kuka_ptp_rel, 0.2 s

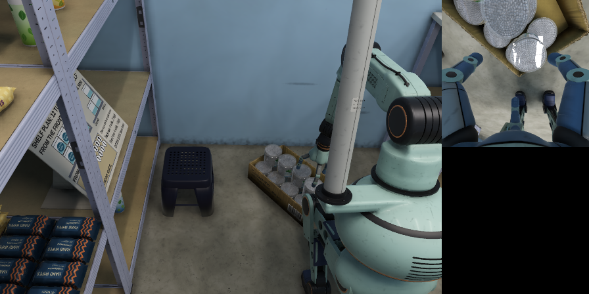R joints 0 74 87 46 11 85, 409 37 244, -6 13 -99, -65 -76 -6, 120, tips 0 -68 147, 59 33 147, -59 34 146. Torso joints 22. Base. Camera -682 549 1393, 75 -7 -66, -7 -100 2

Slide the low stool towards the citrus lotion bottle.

PTP_REL {A1 -5.81, A2 -0.18, A3 -0.41, A4 -13.92, A5 0.73, A6 -0.07}
